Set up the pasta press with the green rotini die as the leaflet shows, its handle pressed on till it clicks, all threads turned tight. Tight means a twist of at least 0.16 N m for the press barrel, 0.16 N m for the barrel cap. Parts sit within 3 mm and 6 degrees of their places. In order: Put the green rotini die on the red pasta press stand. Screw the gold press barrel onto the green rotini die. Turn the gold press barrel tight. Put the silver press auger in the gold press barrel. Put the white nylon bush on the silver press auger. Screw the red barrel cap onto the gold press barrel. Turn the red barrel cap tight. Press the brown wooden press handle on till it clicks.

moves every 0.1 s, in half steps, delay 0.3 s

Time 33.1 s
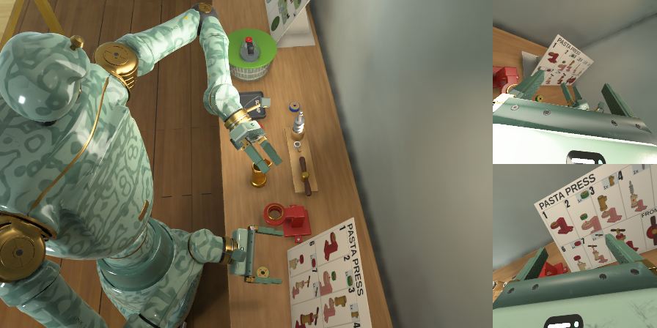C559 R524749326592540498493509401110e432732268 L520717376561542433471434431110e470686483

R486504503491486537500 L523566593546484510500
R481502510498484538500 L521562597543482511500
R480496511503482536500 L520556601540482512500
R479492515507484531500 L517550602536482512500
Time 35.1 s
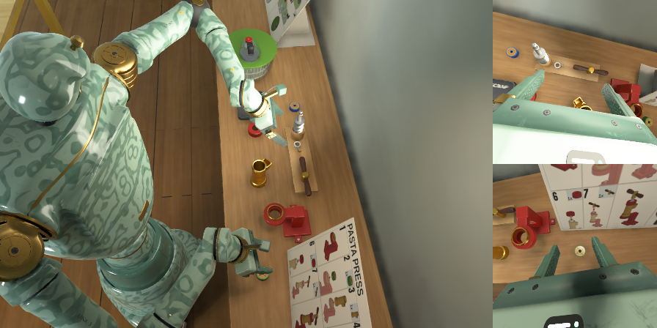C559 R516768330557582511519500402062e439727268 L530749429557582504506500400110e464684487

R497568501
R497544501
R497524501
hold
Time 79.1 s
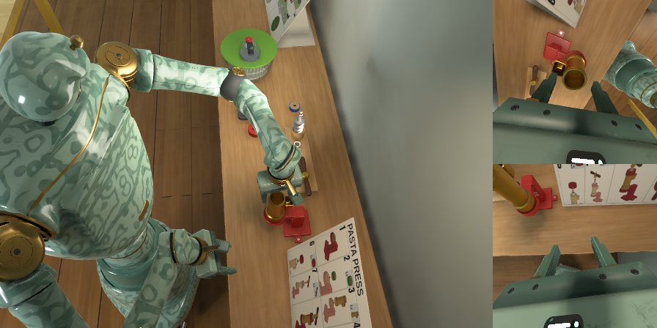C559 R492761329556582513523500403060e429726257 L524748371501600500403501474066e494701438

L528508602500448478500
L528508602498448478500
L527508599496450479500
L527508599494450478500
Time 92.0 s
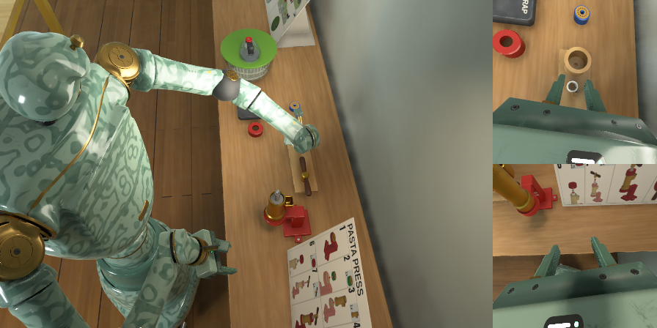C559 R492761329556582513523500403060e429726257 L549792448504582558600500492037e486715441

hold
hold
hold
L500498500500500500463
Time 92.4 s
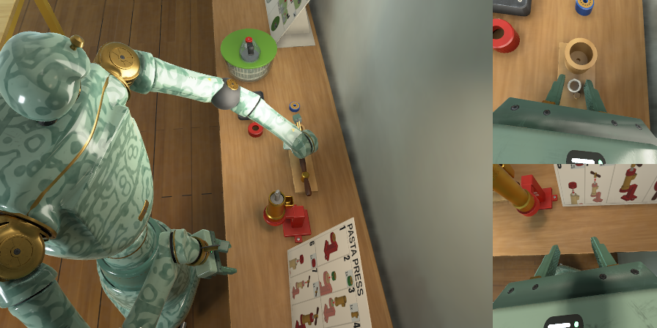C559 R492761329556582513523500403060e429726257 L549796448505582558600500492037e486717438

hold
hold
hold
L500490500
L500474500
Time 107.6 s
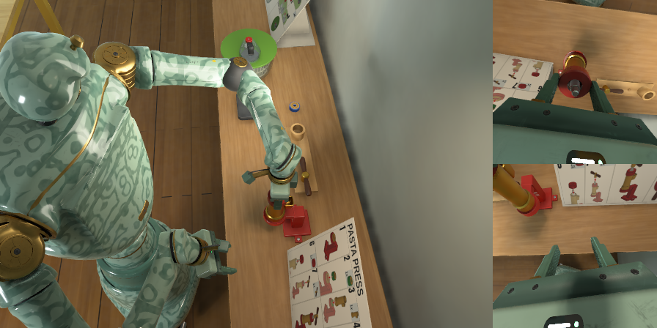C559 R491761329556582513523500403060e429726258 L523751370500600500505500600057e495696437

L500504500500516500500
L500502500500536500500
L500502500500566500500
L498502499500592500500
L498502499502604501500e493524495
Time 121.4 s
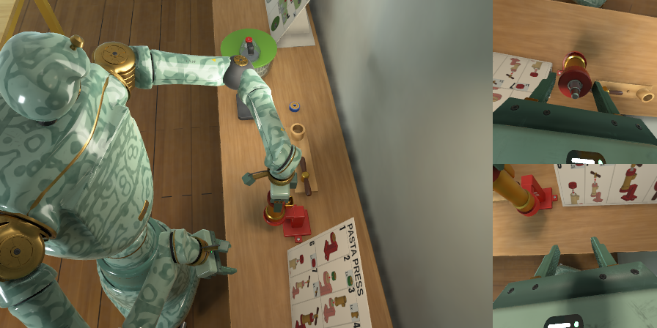C559 R492761329556582513523500403060e429726257 L523752370500600500503500600061e496694437

L498498499500506500490
L498498499500530500490
L498498499500558500500
L498498499500582500500
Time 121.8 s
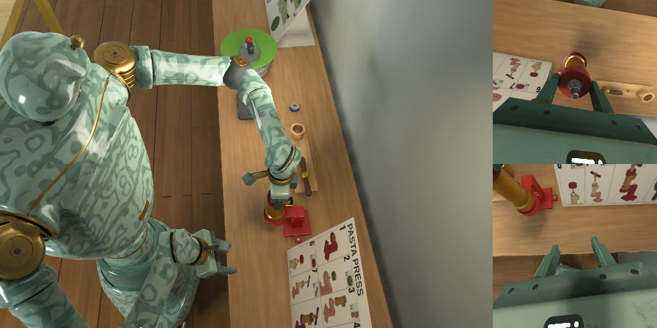C559 R492761329556582513523500403060e429726257 L523752370500600500504500600057e496695437

L498498499500596500500
L498498499500604500500
L498498499500604500500e494524498
L498498499500606500500
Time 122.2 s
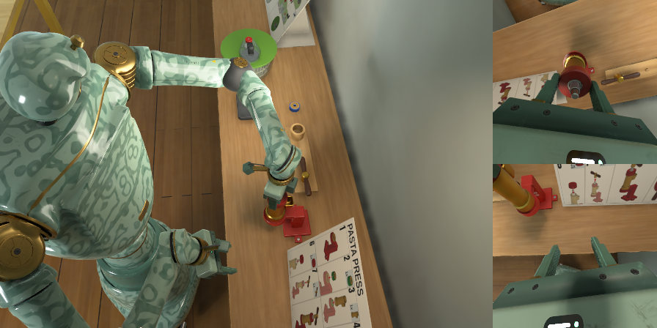C559 R492761329556582513523500403060e429726257 L523752370500600500557500582057e495697437

L498498499500606500500
L498498499500606500500
L497498501502606501500
L497498501501606503500
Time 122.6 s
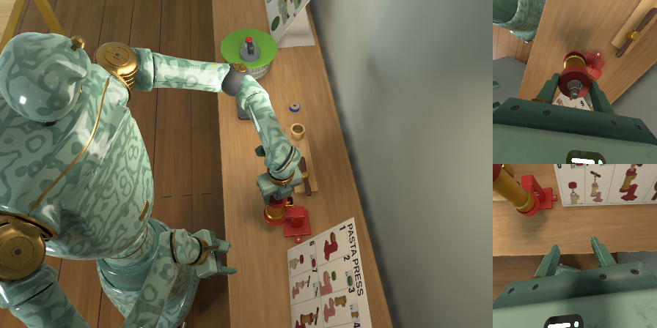C559 R492761329556582513523500403060e429726257 L523752370500600500598500518057e494702436

L497498501499606502500e492522493
L497498501499606502500
L497498501502604501500
L497498501502606501500
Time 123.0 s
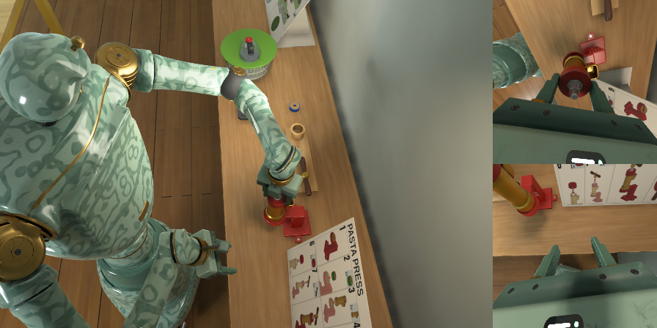C559 R492761329556582513523500403060e429726257 L523752370500600500581500442057e493705435

L497498501502606501500
L497498501501606503500e491522490
L497498501501606503500
L497498501502606501500
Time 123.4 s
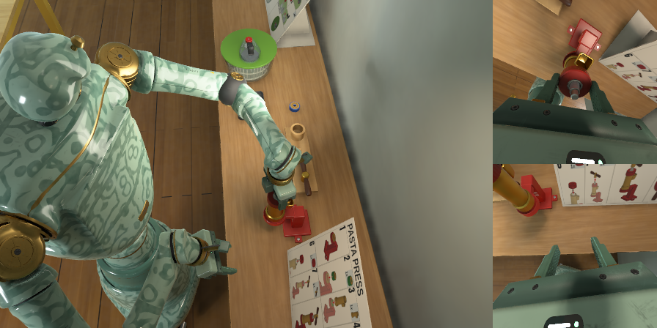C559 R492761329556582513523500403060e429726257 L523752370501600500516500401057e491709434

L497498501500604500500
L497498501500604500500
L497498501500604500500e490520487
L497498501500606500500
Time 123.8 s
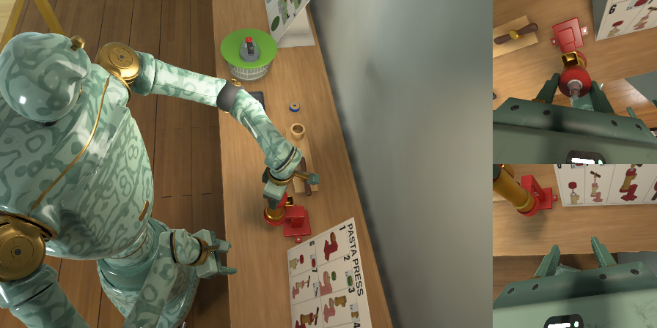C559 R492761329556582513523500403060e429726257 L523752370500600500441500419057e489713432

L497498501500604500500
L497498501500592500500e490518487
L497498501500572500500
L497498501500542500500
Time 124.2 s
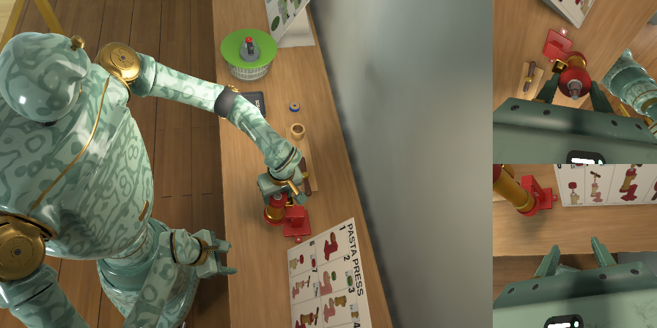C559 R492761329556582513523500403060e429726257 L523752369500600500401500484056e487717429

hold
hold
hold
L497498501500500500512
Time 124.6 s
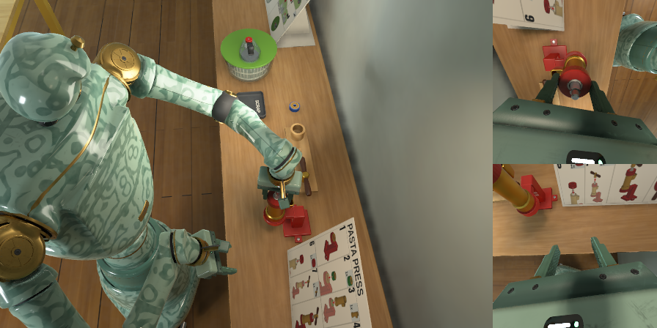C559 R492761329556582513523500403060e429726257 L523752369500600500402500519056e486720428

hold
hold
hold
L500498500500484500500
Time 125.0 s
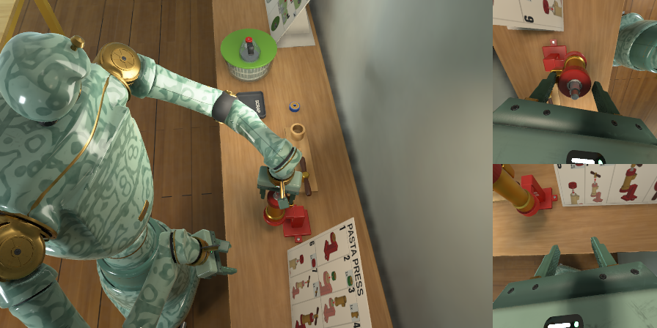C559 R492761329556582513523500403060e429726257 L523752370500600500402500519068e486720428

L499498502500456500500
L499498502500428500500
L500500500500408500500e508486507
L500500500500398500500
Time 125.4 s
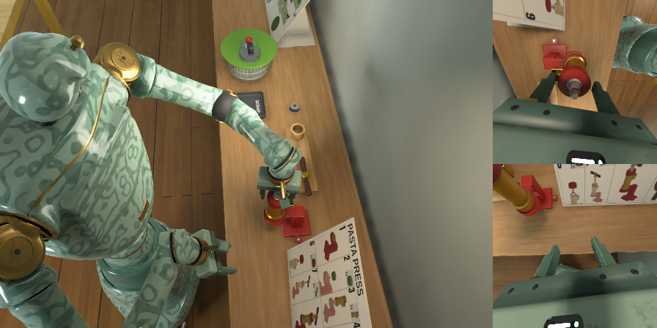C559 R492761329556582513523500403060e429726257 L523752370500600500400500504068e487718429

L498498499500396500500
L498498499500396500500
L500498500500394500500e508484507
L500498500500394500500
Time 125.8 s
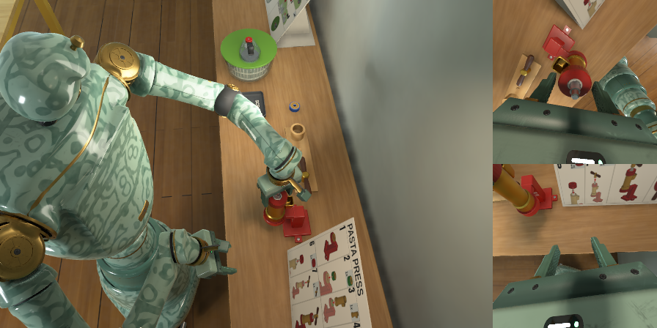C559 R492761329556582513523500403060e429726257 L523752370500600500423500437068e489714431

L499498502500396500500
L499498502501394498500
L500500500501396498500
L498500499500394500500e507486505
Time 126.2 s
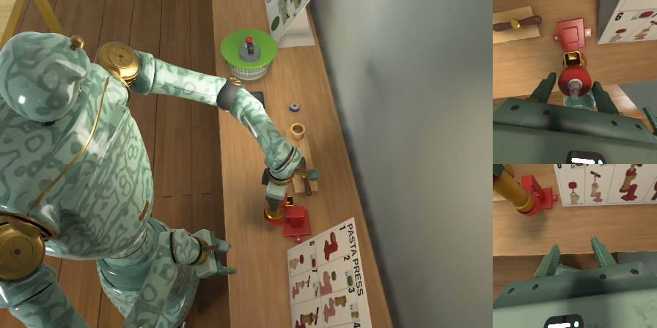C559 R492761329556582513523500403060e429726257 L523752370500600500491500400068e491710433

L498498499500396500500
L500498500500394500500
L500498500500394500500
L500498500500394500500
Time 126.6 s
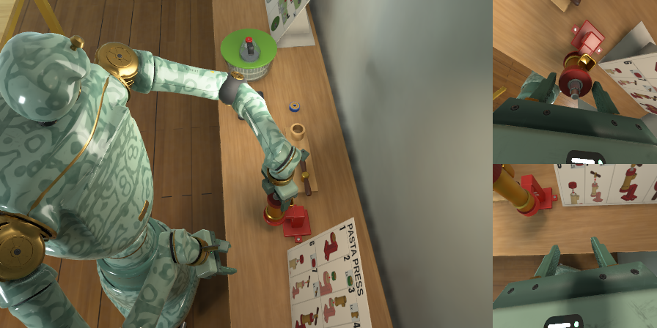C559 R492761329556582513523500403060e429726257 L523752370500600500564500423068e492707434

L497498501500396500500e503488503
L497498501498394499500
L498500499498394499500
L500500500500396500500
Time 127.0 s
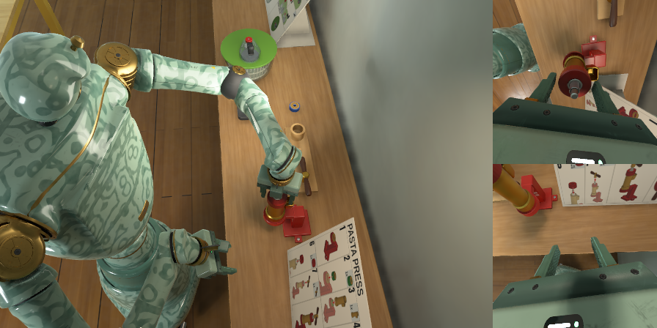C559 R492761329556582513523500403060e429726257 L523752370500600500600500491068e494702435

L500498500500396500500
L500498500500394500500
L498498499500394500500
L500498500500402500500
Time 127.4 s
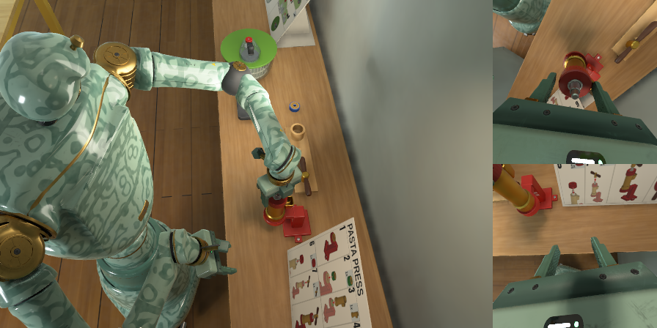C559 R492761329556582513523500403060e429726257 L523752370500600500576500565068e495698436

L500498500500416500500
L499500502500442500500
L497498501498474499500
L498498499
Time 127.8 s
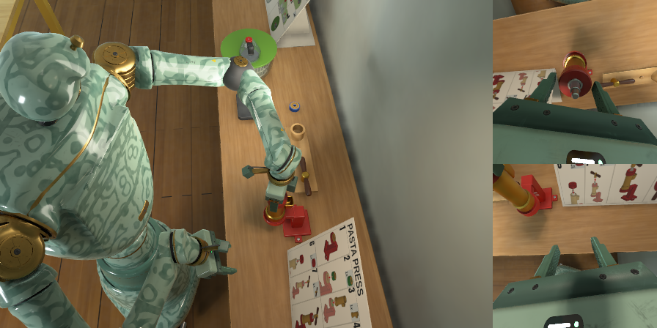C559 R492761329556582513523500403060e429726257 L523752370500600500514500599068e496694436

hold
hold
L500500500500500500460
L499500502500500500460
L497498501500500500460
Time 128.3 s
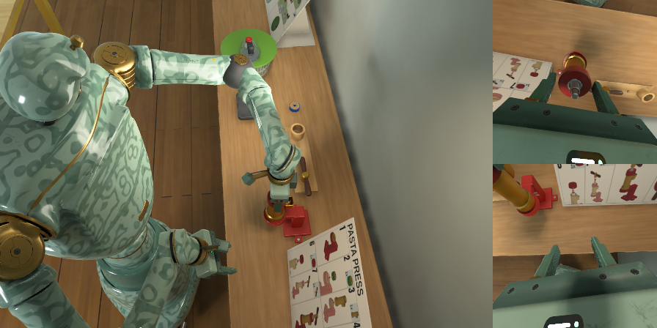C559 R492761329556582513523500403060e429726257 L523752370500600500503500600068e496694437

L498498499500500500490
L498498499500516500490e499510497
L498498499500544500490
L498498499502574501500
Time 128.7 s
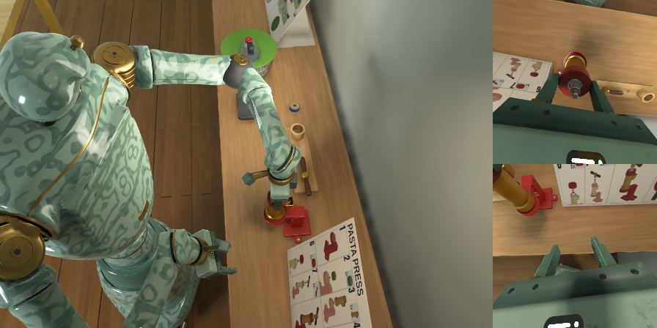C559 R492761329556582513523500403060e429726257 L523752370500600500503500600057e496694437

L498498499502594501500
L497498501500608500500
L497498501500610500500
L497498501502612501500
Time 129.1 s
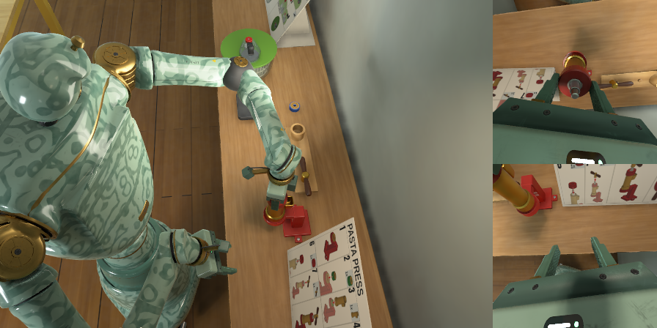C559 R492761329556582513523500403060e429726257 L523752370500600500541500591057e495697437

L498498499500612500500e494524493
L498498499500610500500
L497498501500610500500
L497498501500612500500
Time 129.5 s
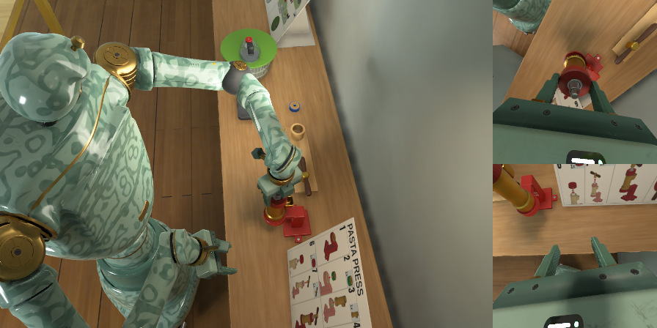C559 R492761329556582513523500403060e429726257 L523752370500600500595500531057e494701436

L497498501500614500500
L497498501500612500500e490522492
L497498501502612501500
L497498501502610501500
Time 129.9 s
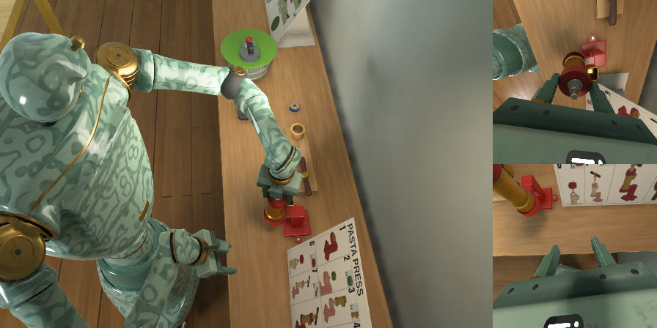C559 R492761329556582513523500403060e429726257 L523752370500600500587500451057e493705435

L497498501502610501500
L497498501502612501500e493522491
L497498501502612501500
L497498501502612501500
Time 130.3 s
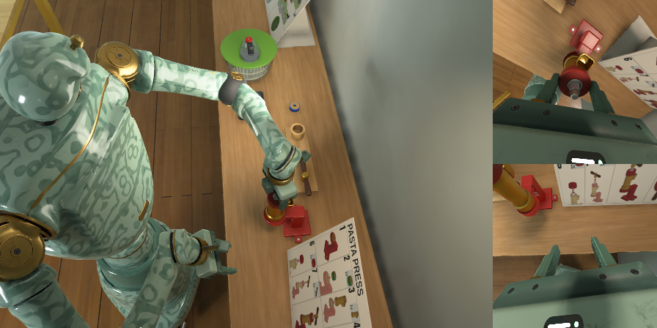C559 R492761329556582513523500403060e429726257 L523752370500600500522500402057e491709434

L497498501502612501500
L497498501502602501500e490518487
L497498501502582501500
L497498501500566500500
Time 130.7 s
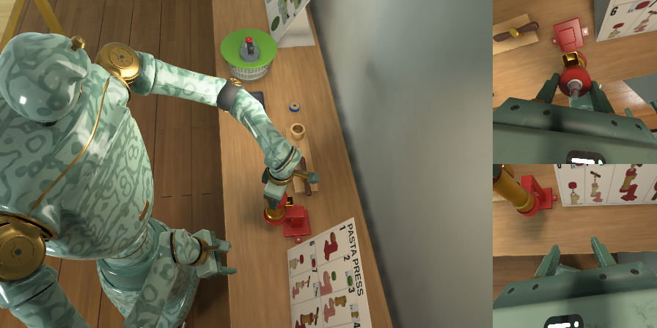C559 R492761329556582513523500403060e429726257 L523752370500600499443500418057e489714432

L497498501500552500500
L497498501500544500500
L497498501500536500500
L498498499500526500500
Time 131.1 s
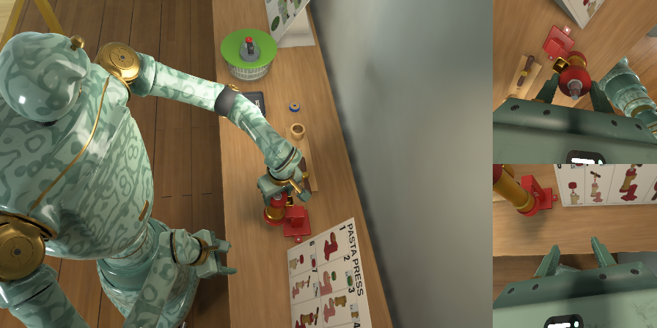C559 R492761329556582513523500403060e429726257 L523752370500600500407500462057e488716430

hold
hold
hold
L498498499500504500519
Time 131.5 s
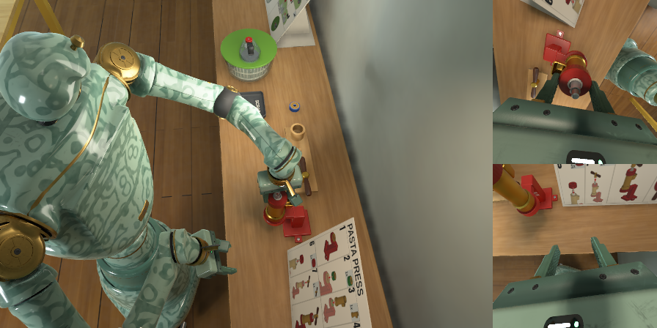C559 R492761329556582513523500403060e429726258 L523752370500600500402500483057e487717430

hold
hold
hold
L499490502
L500472500
